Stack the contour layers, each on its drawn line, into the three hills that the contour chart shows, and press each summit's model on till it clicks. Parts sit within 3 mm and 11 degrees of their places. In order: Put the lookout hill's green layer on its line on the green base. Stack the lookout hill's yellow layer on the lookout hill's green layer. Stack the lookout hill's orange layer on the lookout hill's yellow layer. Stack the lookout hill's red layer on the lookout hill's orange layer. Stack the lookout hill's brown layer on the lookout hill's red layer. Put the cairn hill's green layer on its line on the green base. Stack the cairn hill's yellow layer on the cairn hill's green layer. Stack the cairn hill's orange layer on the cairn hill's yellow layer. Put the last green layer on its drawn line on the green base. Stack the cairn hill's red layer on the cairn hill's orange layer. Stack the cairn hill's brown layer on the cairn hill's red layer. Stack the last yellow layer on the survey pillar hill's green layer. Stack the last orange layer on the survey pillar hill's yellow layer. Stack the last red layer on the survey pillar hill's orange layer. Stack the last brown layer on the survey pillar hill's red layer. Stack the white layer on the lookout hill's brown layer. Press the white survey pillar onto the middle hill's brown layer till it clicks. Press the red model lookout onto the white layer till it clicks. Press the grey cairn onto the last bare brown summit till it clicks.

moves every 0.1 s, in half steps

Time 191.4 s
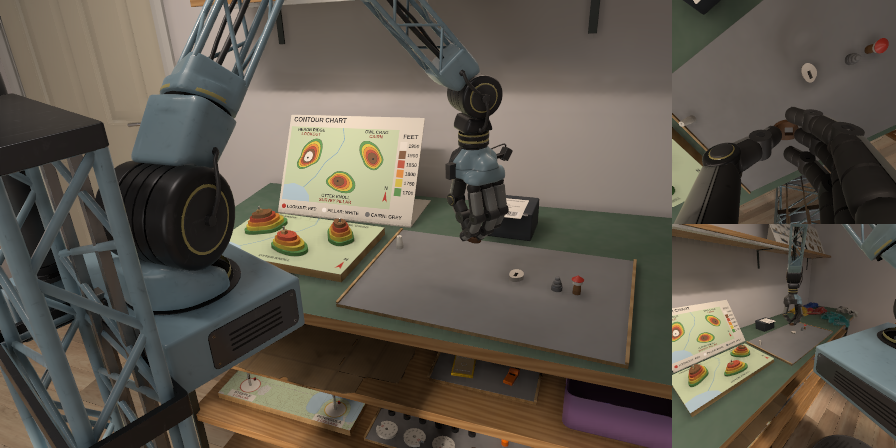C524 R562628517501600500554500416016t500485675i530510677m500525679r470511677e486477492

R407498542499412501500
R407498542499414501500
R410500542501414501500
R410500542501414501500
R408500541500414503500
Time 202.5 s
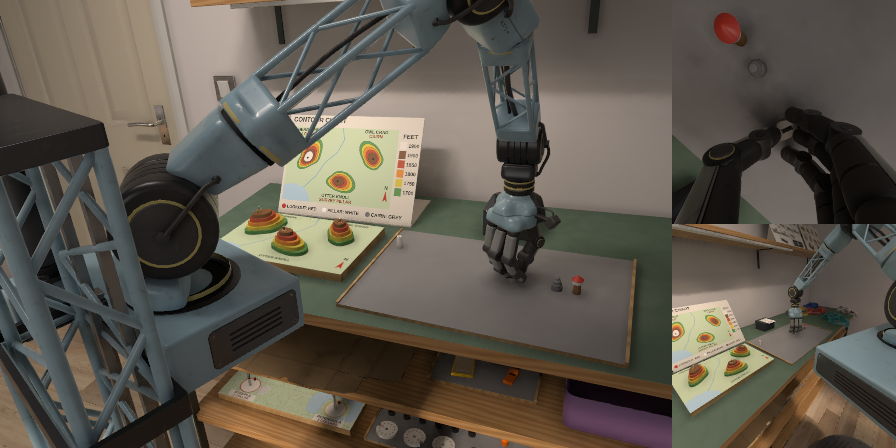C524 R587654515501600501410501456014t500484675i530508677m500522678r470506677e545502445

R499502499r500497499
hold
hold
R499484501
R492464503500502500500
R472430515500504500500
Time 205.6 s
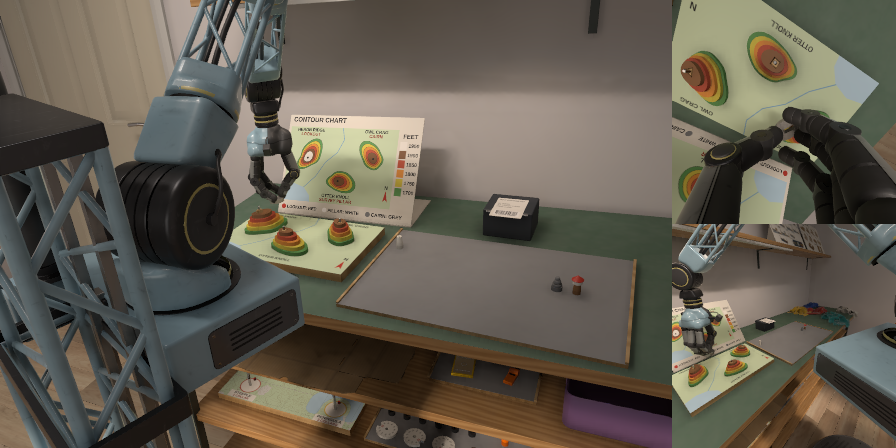C524 R450628592500600499400500501014t500487675i530507676m500524679r470504676e474485506

R428514540501508501500
R454518526
R481514512
hold
hold
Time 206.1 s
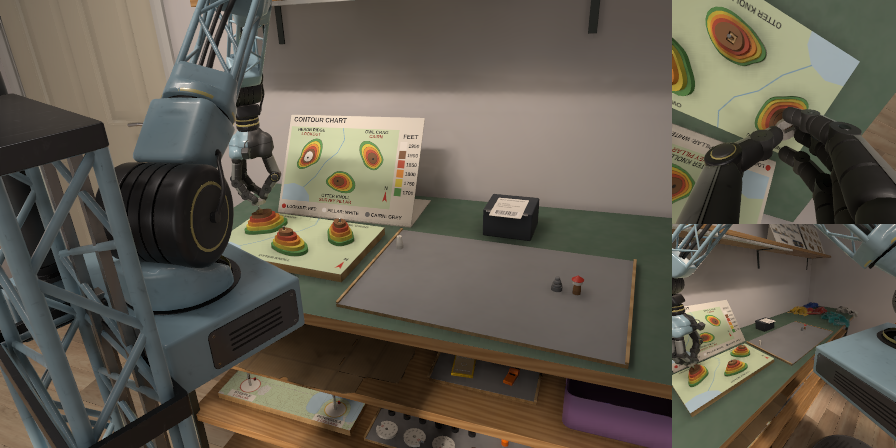C524 R439631598500600500400500504014t500487675i530507676m500524679r470504676e468490512

hold
R501500499500502500500
hold
R501502499503502500500
R504504498504504501500
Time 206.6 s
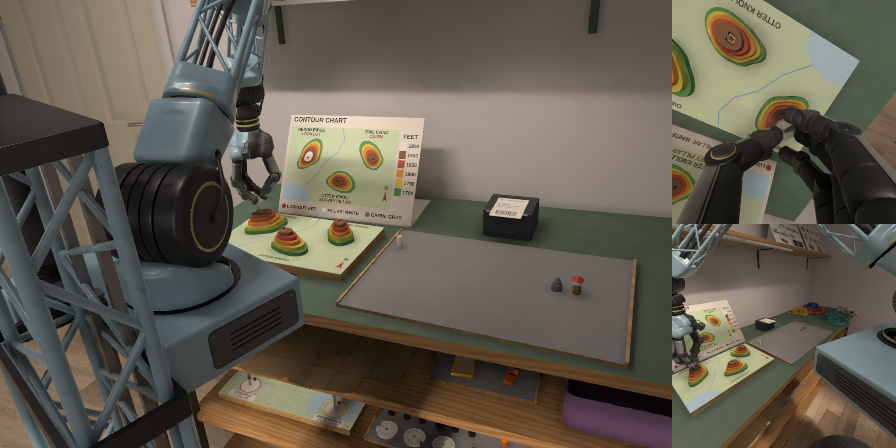C524 R439631598500600500400499505014t500487675i530507676m500524679r470504676e468489512

R503506497
R501508499
R500510500
R500510500
R500510500
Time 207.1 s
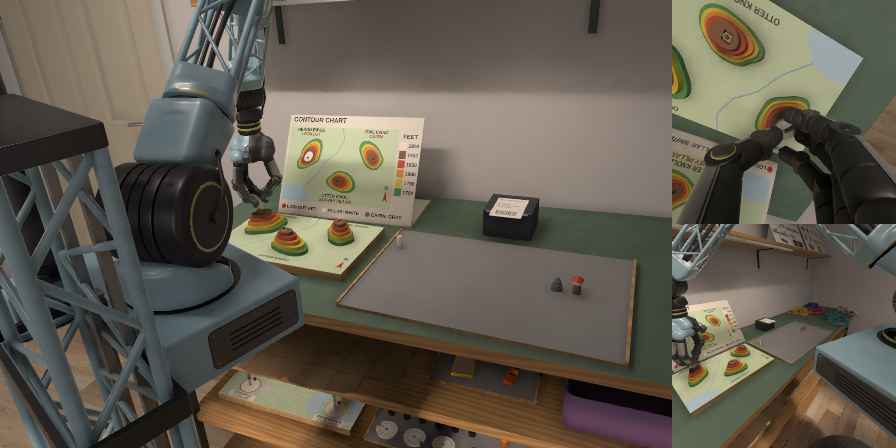C524 R439633598499600501400499507014t500487675i530507676m500524679r470504676e468490512

R500510500
R500510500
R500510500
R500510500
R500510500
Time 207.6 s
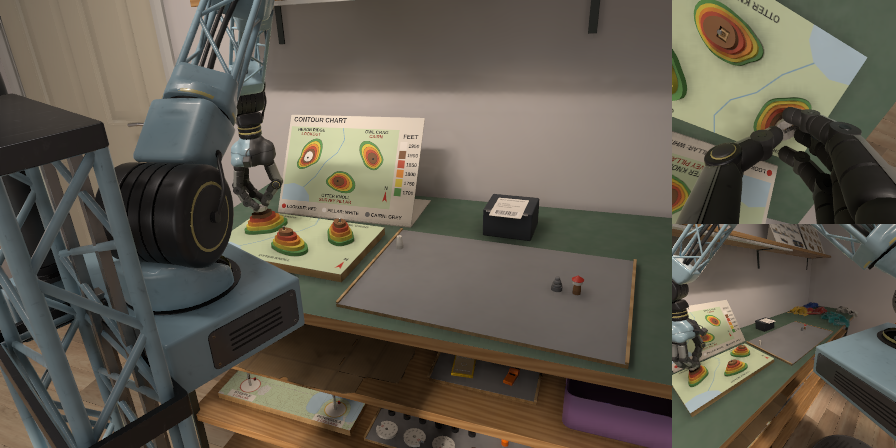C524 R439636598499600501400499507014t500487675i530507676m500524679r470504676e468491513

R501510499
R500510497
hold
hold
hold
R500500500t500503499i500502501m500495499r500502501
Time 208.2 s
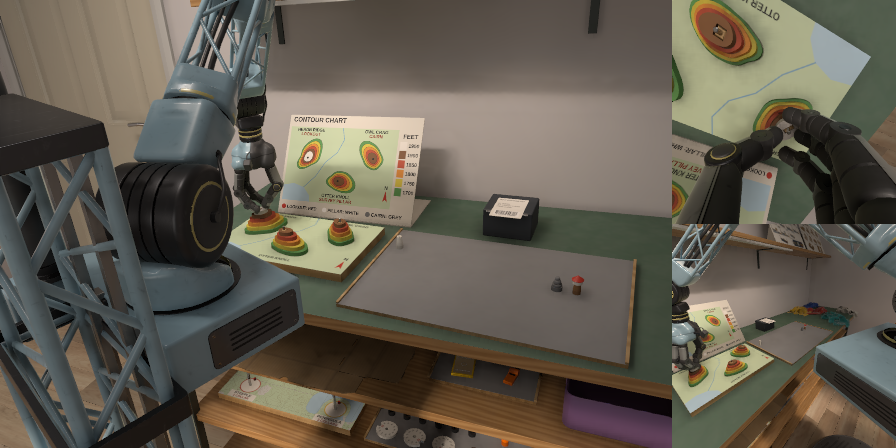C524 R439638598499600502400499507014t500487675i530507676m500524678r470504676e468492514

Rt500494500i500511502m500500499r500512502
R500498500t500485501i500519502m500504500r500522502
R500494500t500482501i500518501m500507500r500518500
R501482499i500515500m500506500r500517500
R503470497500502500500
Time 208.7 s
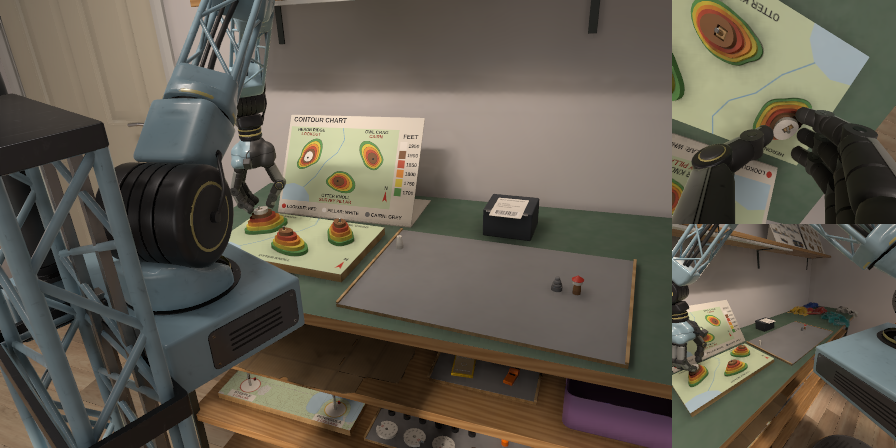C524 R439636598499600501400499507034t500472676i530526678m500529678r470524678e468492513

R518462492500514500500t500496500
R536462484501530501500
R568476473500552503500
R593490461500570503500
R611500456500580503500
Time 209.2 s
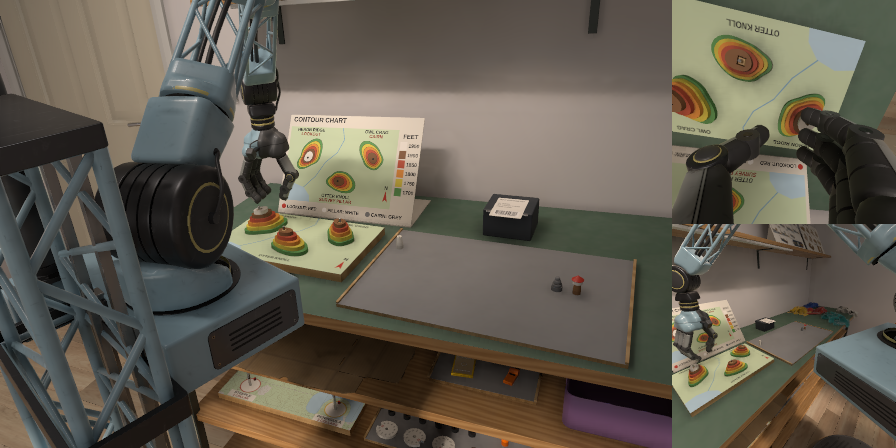C524 R451630593498600503408498539038t500468676i530530678m500530678r470530678e471484506

R617500450502582504500
R619500447502584504500
R621498448502584504500
R620500449503584503500
R621500451504584501500
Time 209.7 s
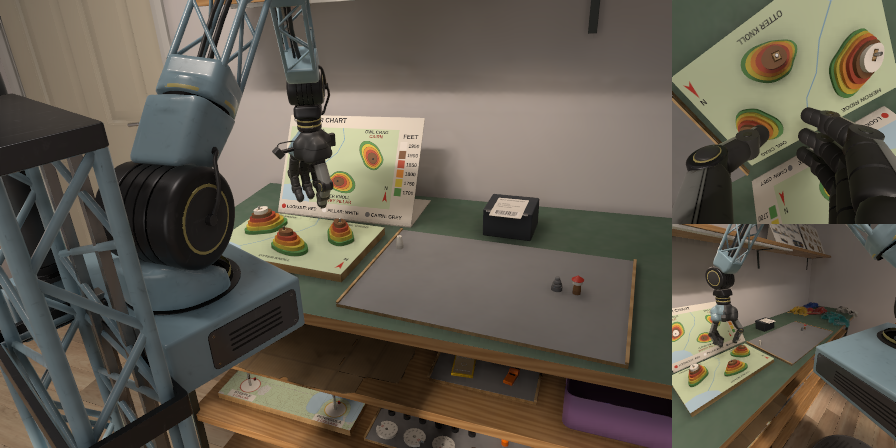C524 R481630580498600506459493591039t500468676i530530678m500530678r470530678e477477496

R618500448504584501500
R618500451504584501500
R618510451503584500500
R618524451501584499500
R611546453501580499500
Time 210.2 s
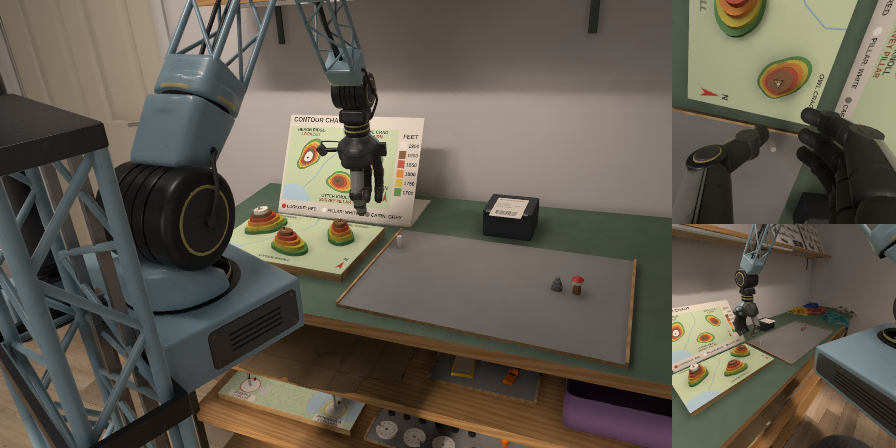C524 R512632568503600509532490594039t500468676i530530678m500530678r470530678e481475492

R599558457501574499500
R575550468501558499500
R547534481500538497500
R522516491500518497500
hold
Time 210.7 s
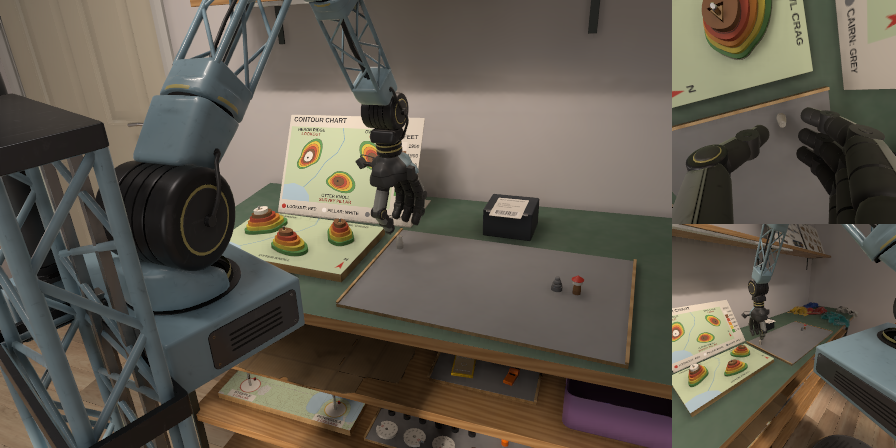C524 R529642561507599508569490571039t500468676i530530678m500530678r470530678e484481498

hold
hold
R499512501t500502500i500499500m500499500r500498500
R500526500t500504500i500496500m500496500r500496500
R500540500t500503499i500499500m500499500r500498500
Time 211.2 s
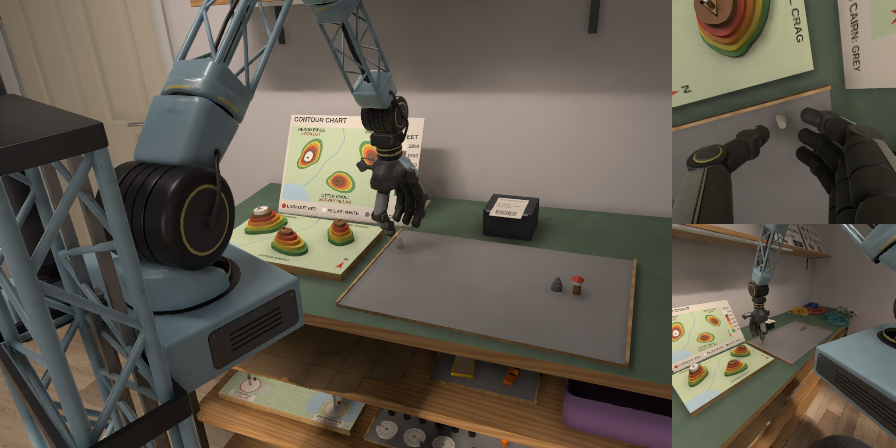C524 R529644561507599508569489571036t500469676i530529678m500529678r470529678e485483499

R500546500t500501500
R500542500i500501500m500501500
R500534500t500503500i500499500m500498500r500498500
R500522500t500501500i500499500m500499500r500499500
R500512500i500500501
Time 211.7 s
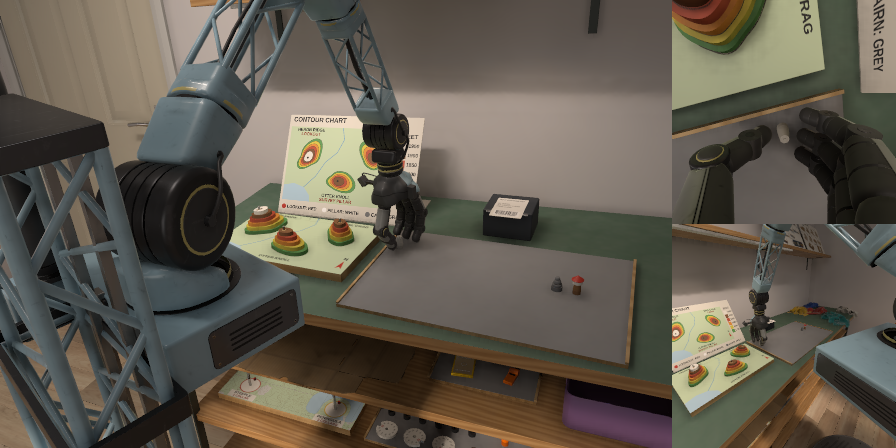C524 R529654561507599508569489571032t500472676i530528678m500527678r470527678e487489503

R501506499t500503499i500498500m500498500r500498500
Rt500500501m500499500r500499500
Rt500500501
Rt500499500
Rr500501500
Rt500504500i500497500m500497500r500497500
Rt500505500i500495500m500495500r500495500
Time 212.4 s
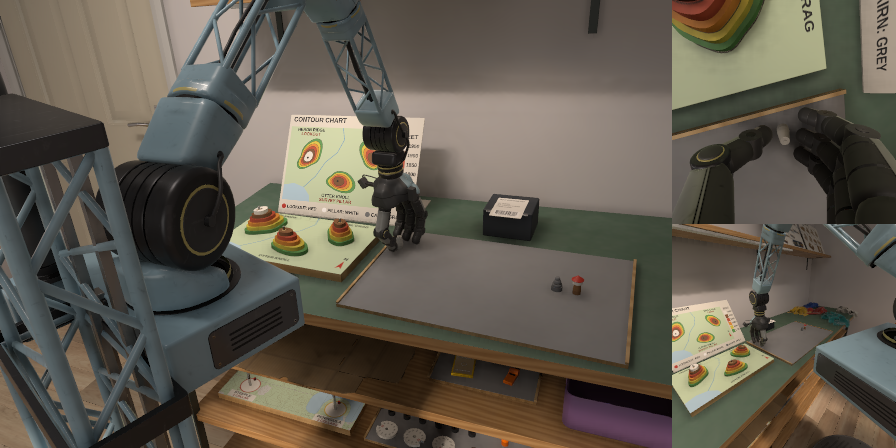C524 R529655561507599508569489571030t500472676i530526678m500526678r470525678e488489504

hold
Rt500505500i500495500m500495500r500495500
Rt500505500i500495500m500495500r500495500
Rt500505500r500495500
Rt500505500i500495500m500495500r500495500
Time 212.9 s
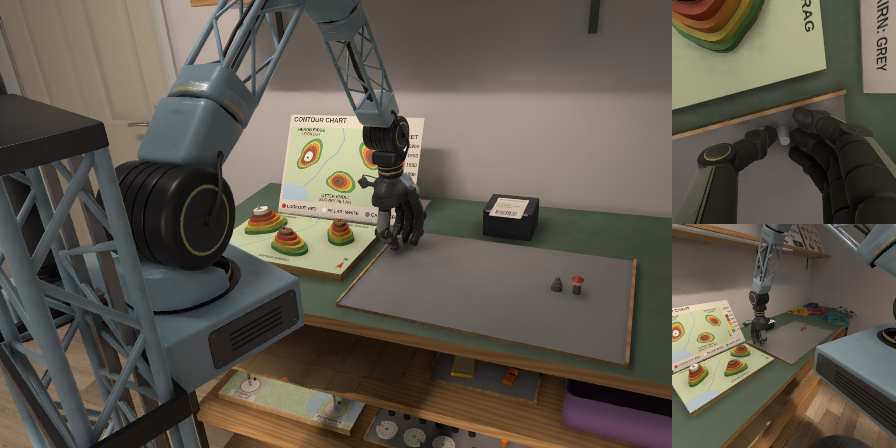C524 R529655561507599508569489571015t500480676i530519678m500518678r470518678e488489504

Rt500505500i500495500m500495500r500495500
Rt500499500m500501500r500495500
Rt500499500i500495500m500501500r500495500
R500500500i500495500r500495500
Ri500495500r500495500
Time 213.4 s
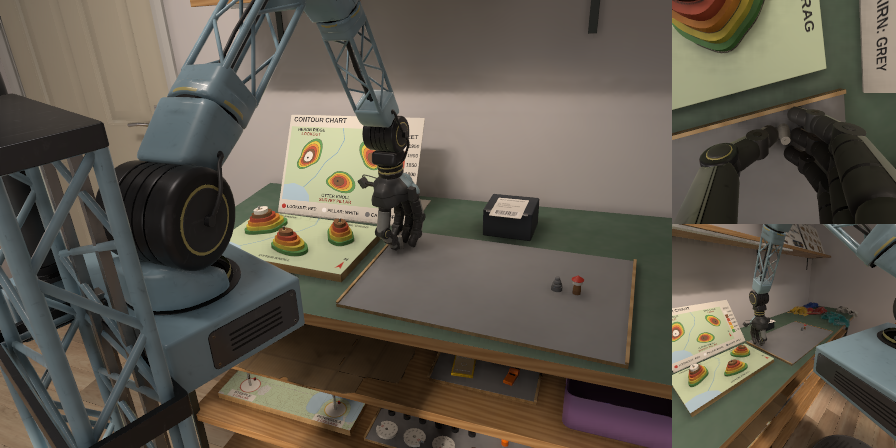C524 R529655561507599508569489571015t500480676i530512678m500519678r470511678e488489503

Ri500495500r500496500
Rt500504498i500499499m500497499r500499499
Rt500511496i500497498m500494498r500496498
Rt500517494i500494497m500490497r500493497
Rt500517493i500493497m500489496r500493497
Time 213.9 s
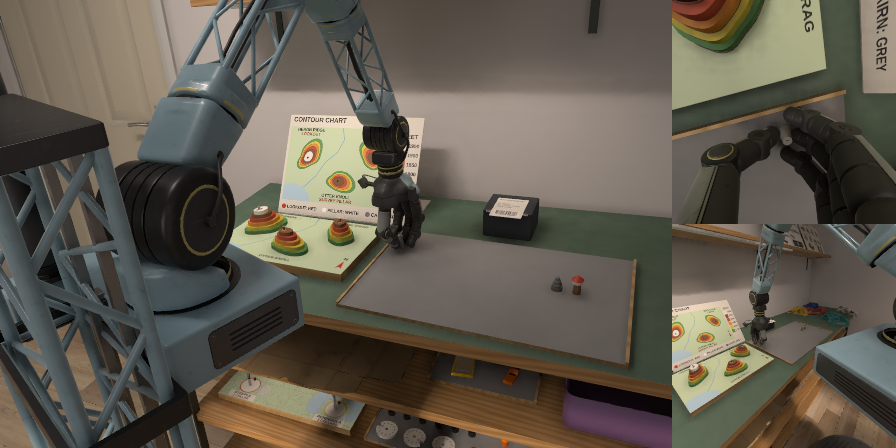C524 R529654561507599508569489571011t500485675i530507676m500519678r470505677e488489504

Rt500514494m500487496
Rt500512495m500484495r500497499
Rm500483494
Ri500499500
R500498500m500482494
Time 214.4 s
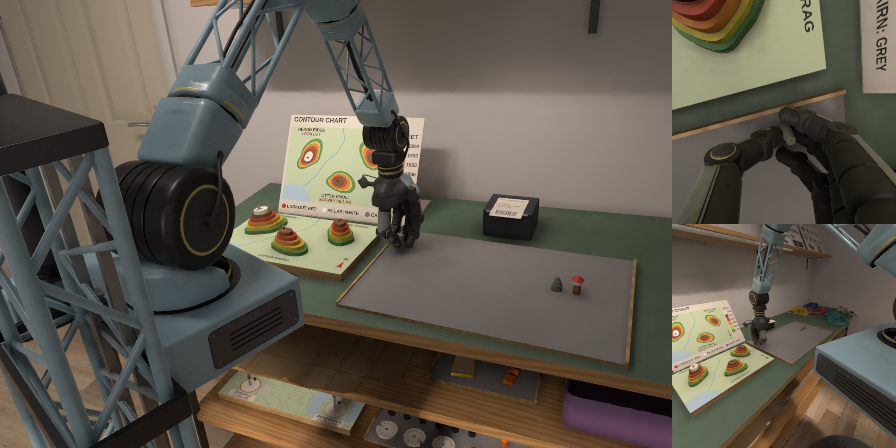C524 R529654561507599508569489571010t500487674i530502674m500521679r470500675e488489503

R497482500
R492462500501500499500
R470432503503500497500
R445408504503500497500
R414398508503500497500
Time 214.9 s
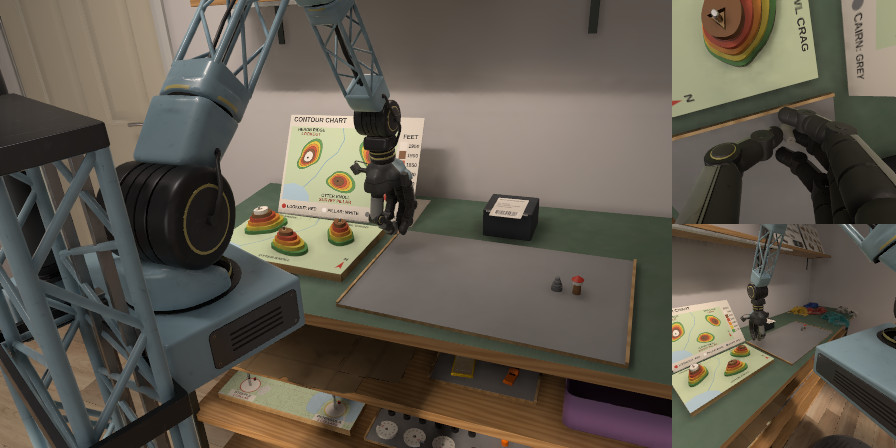C524 R523642561509599509569487571010t500487674i530501674m500521679r470499675e480480498

R391404509504502496500
R380434509505500494500
R377462510505500494500
R379486508505500494500e419478488
R377496510505500494500e434482489
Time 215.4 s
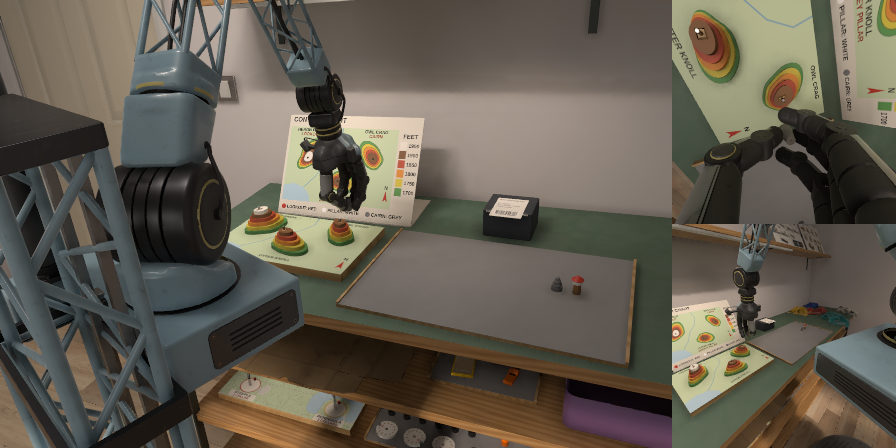C524 R495627564514598515569480570010t500487674i530501674m500521679r470499675e456467491

R374500510505500494500e446488491
R376500511504500496500t500510496m500481493r500499500e449490494
R382502511503500497500e439496498
R393508508503500497500e429502503
R420516505e438508511
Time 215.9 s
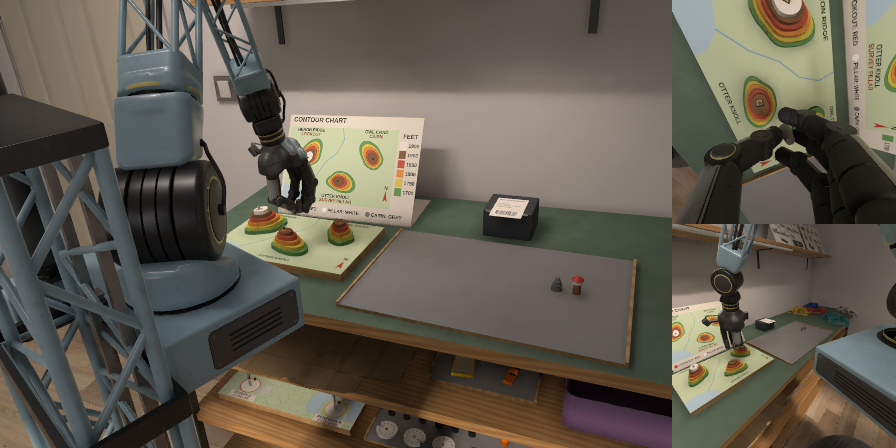C524 R465628566517597518568475569010t500487675i530501674m500520679r470499675e441465490

R448520504501500499500e457510515
R478514504
R492508500
R500500500501500501500
hold
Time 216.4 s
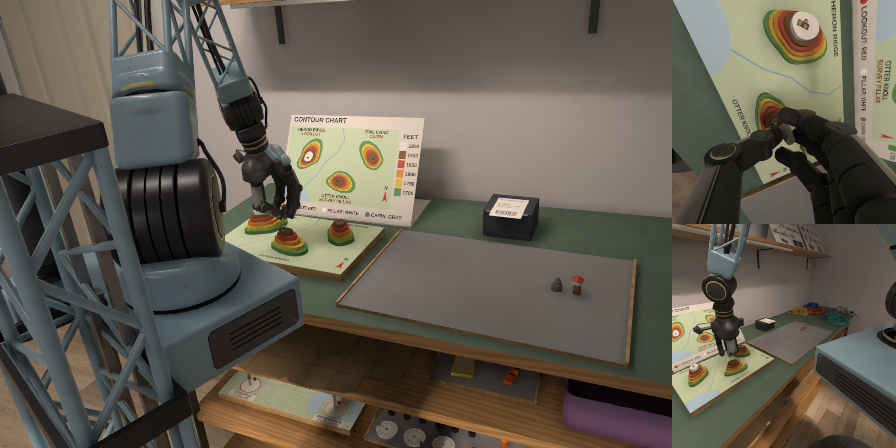C524 R458631567518597519568474569010t500487675i530501674m500520679r470498675e435467492

hold
hold
R499500499
R497504497
R496506496
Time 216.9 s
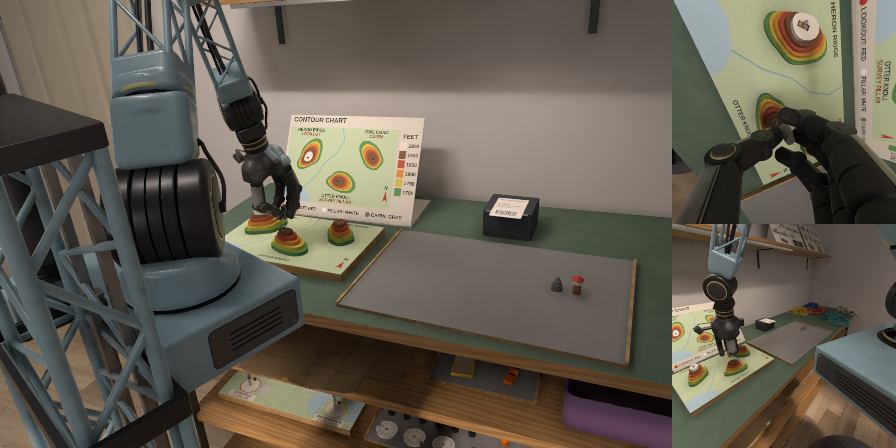C524 R457631566518597519568474569010t500487675i530501674m500520679r470498675e435467492

R496508496499500501500
R495508493
R495508493499500501500
R495508493
R497508497
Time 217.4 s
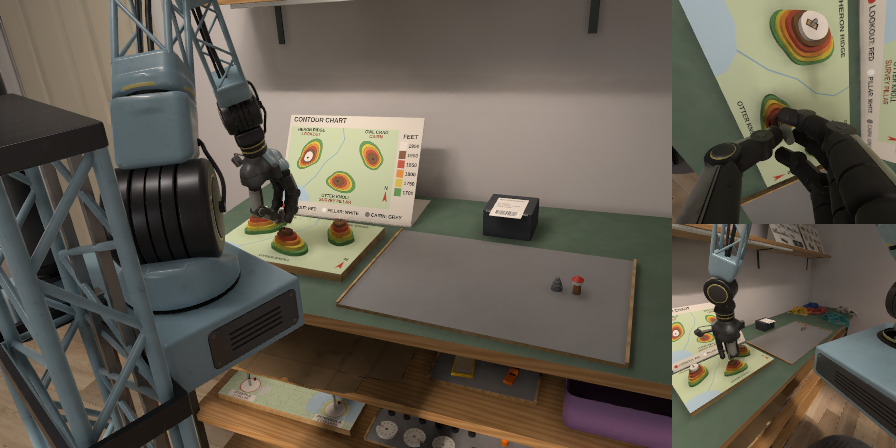C524 R456634565517597518568475569010t500487675i530501674m500520679r470498675e435468493

R500510497i500499500m500480492
R500510500
R500510500
R500510500
R500510500
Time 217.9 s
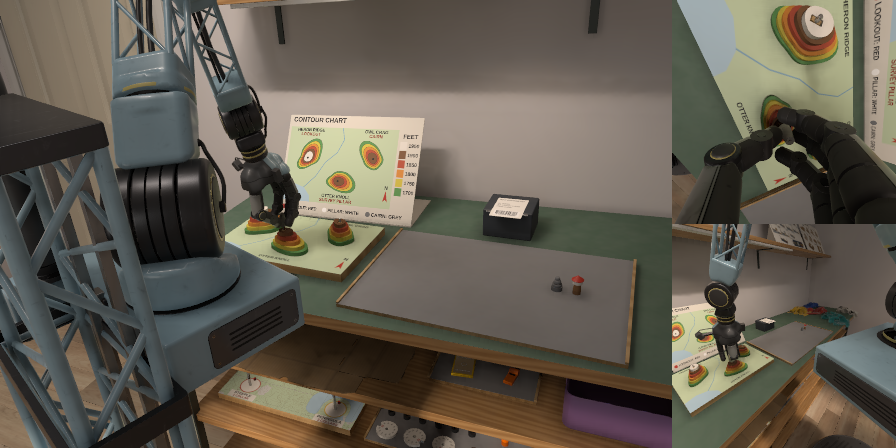C524 R456636565517597518568475569010t500486675i530500674m500520679r470498675e434469495

R500510500
R500510500
R501512499
R501510499
R500506500
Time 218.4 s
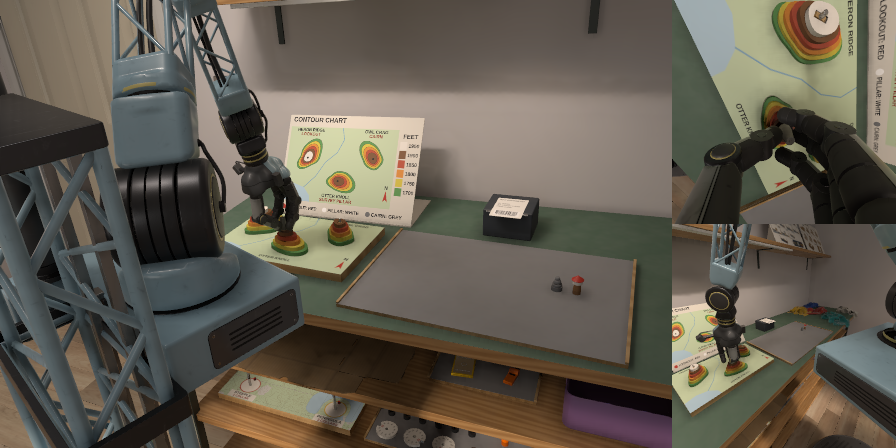C524 R456638565517597518568475569010t500487675i530500674m500520679r470498675e434471496

R500500500
hold
hold
hold
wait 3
R500504500
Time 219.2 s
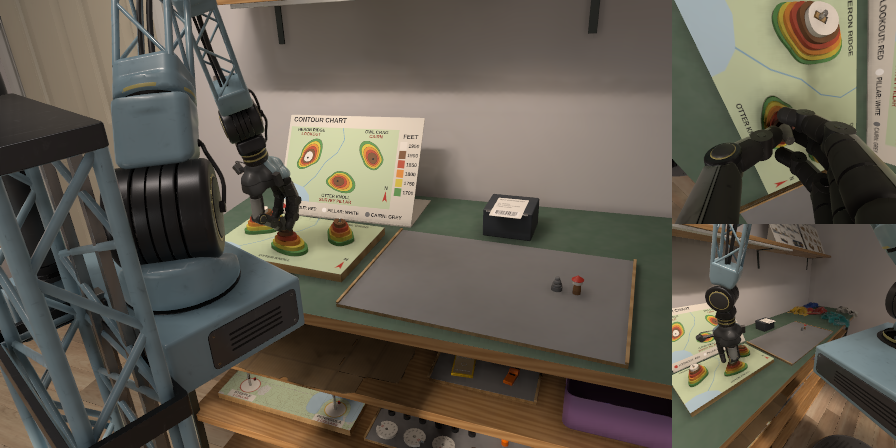C524 R456638565517597518568475569010t500487675i530500674m500520679r470498675e433470496

R500508500
R500510500
R500512500t500510497m500479492
R500516500
R500518500
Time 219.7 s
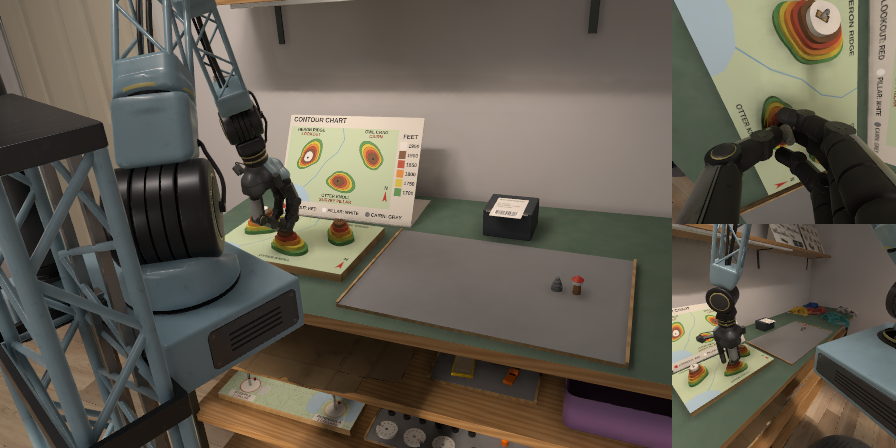C524 R456639565517597519568475569009t500487675i530500674m500520679r470498675e433471497

R500520500t500514494m500485496
R501522501
R501500501
hold
hold
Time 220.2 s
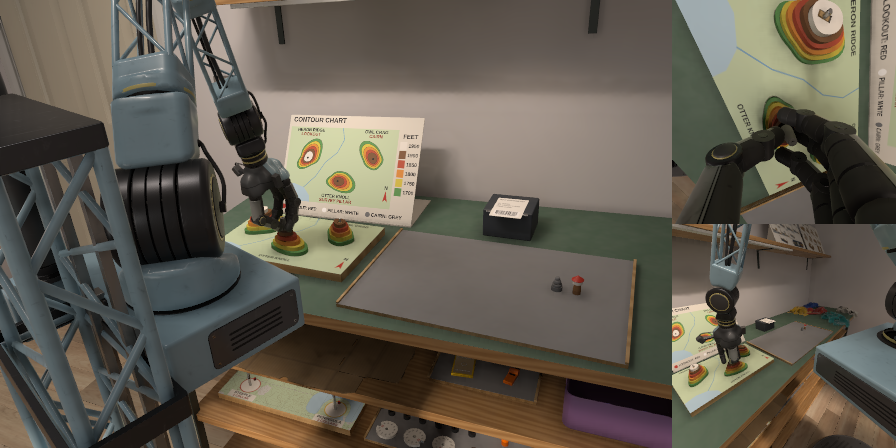C524 R455639565517597518568475569010t500489674i530500674m500522680r470498675e433471497

hold
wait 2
R503496503500500500500
R503492503
hold
Rt500513494i500499500r500499500
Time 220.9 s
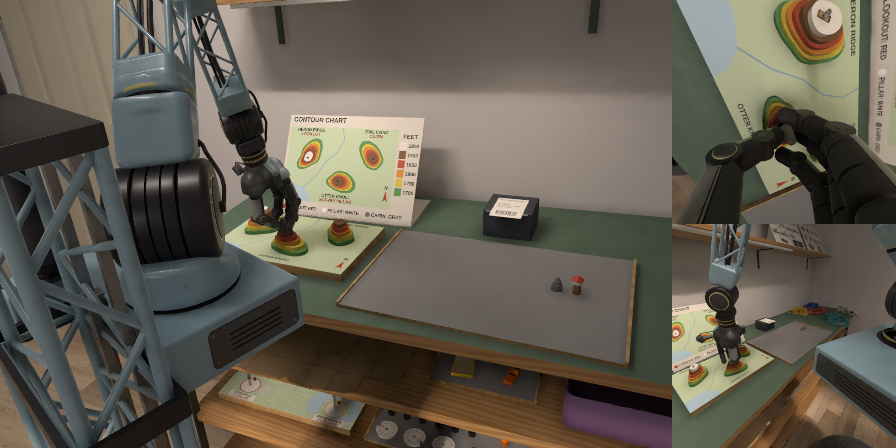C524 R456639565517597518568476569010t500489674i530500674m500522681r470498675e434471497

hold
hold
R500500500500500500500
hold
hold
hold
R500500500
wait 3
Rt500509496m500487496
Rt500503499m500496499
Rt500499500m500501500
Ri500501500r500501500
Rt500499500i500502500r500502500
Rt500499500m500500499
Rt500496499i500504500m500503499r500504500
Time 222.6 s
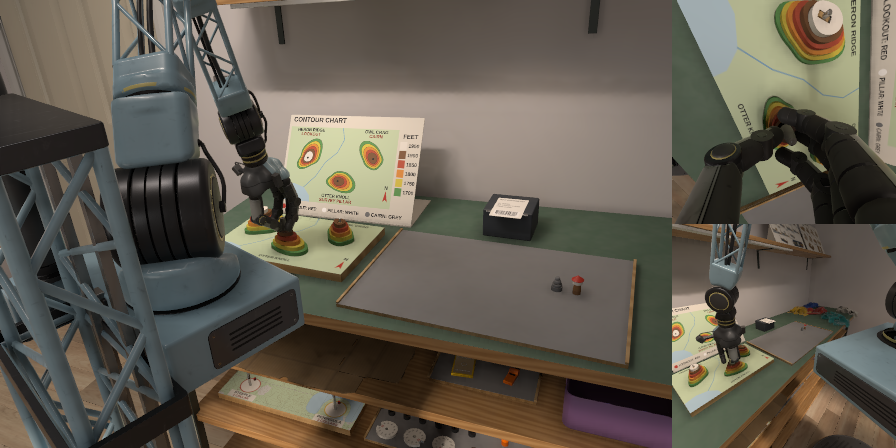C524 R455639565517597518568476569014t500487674i530501674m500525681r470499674e433471497

Rt500491501i500512502m500505499r500512502
Rt500485501i500519503m500505498r500518502
Rt500485501i500519503m500506498r500518502
Rt500486501i500519502m500507499r500519502
Rm500505499r500515502
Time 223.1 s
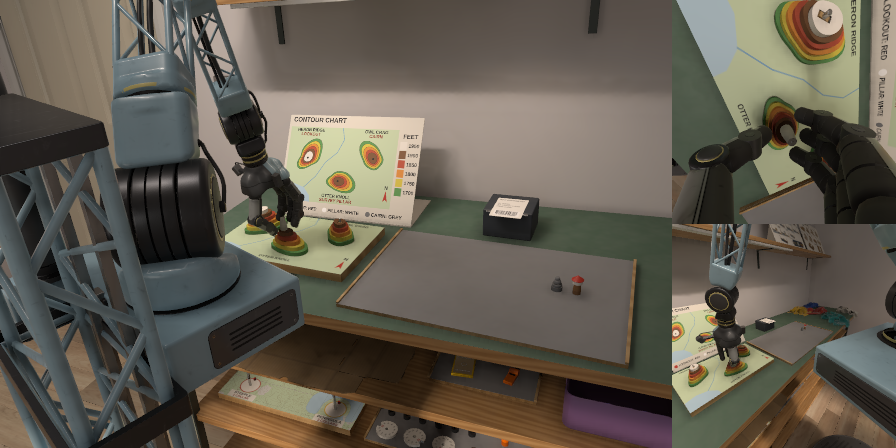C524 R455639565517597518568476569039t500470675i530524678m500533679r470522677e433471497

Rt500496501m500502500
Ri500504500m500499499
R501494499m500497500r500503500
R503478500m500497500
R503458503m500497500r500501500
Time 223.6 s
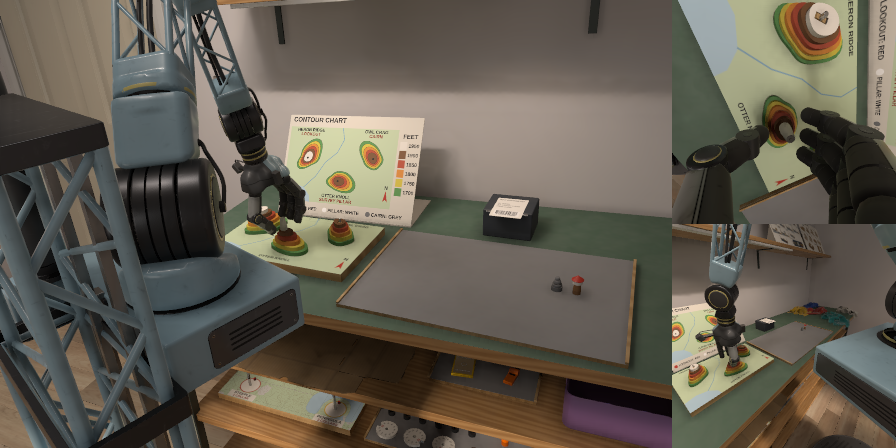C524 R456636565517597518568476569040t500468676i530530678m500531678r470530678e434470496

R503446503
R507448498
R522466491499502501500
R546486480
R581500465497502503500
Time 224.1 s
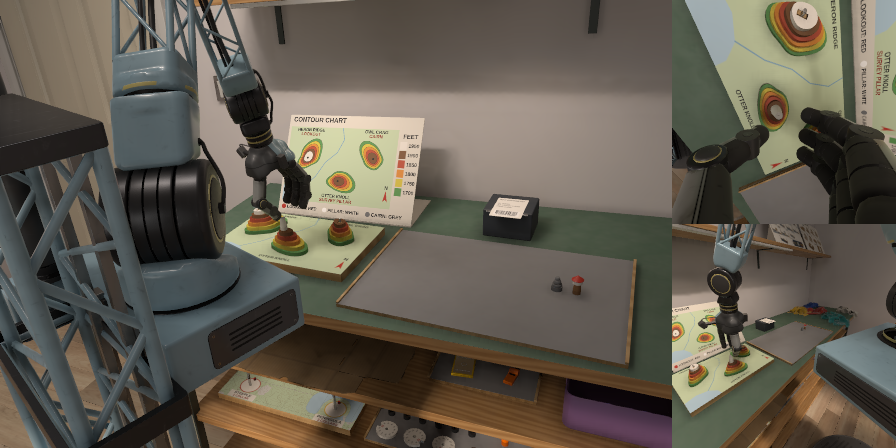C524 R462628562516597517569476569039t500468676i530530678m500530678r470530678e439464488

R608500453497504503500
R628498443497504503500e570490480
R635500439497504503500e559494483
R636500440497504503500e555498488
R639500440494506503500e556500489
